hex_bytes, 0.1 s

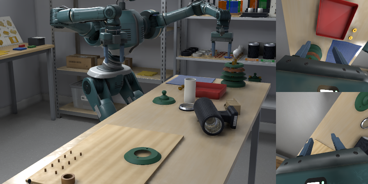R -108 306 1650, 0 100 0, 90 0 43, 60. L 453 352 2039, 0 100 -1, -89 0 45, 74. Base. Camera 1311, 0 27 96, 100 1 0

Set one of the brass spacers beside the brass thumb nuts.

8008008008008008007356E479B801800800800532800800800
